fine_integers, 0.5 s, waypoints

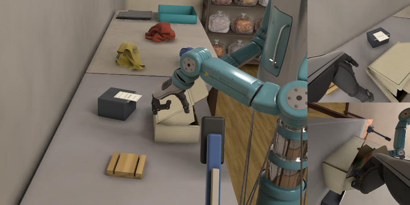R 398 -97 94, 92 3 -39, -1 100 7, 0, tips 15 32 124, 18 44 123, 6 45 63. L 460 151 138, -24 -33 -91, -97 18 19, 58, tips 15 3 124, 15 -97 125, 6 -44 74. Base. Camera 529 1217 641, -1 -91 -41, -100 -1 5
39781,-9733,9392,354,19698,697,0,1462,3208,12352,1794,4416,12265,627,4521,6267,45955,15080,13782,17867,-20662,1266,5844,1476,329,12419,1479,-9651,12537,632,-4379,7400,0,0,0

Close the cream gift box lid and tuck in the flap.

39800,-9734,9322,348,19720,701,0,1833,4834,11838,2085,2947,11466,630,4455,6264,48083,4828,11867,17477,-15004,287,5859,1472,329,12416,1484,-9670,12534,633,-4388,7386,6,-8,1
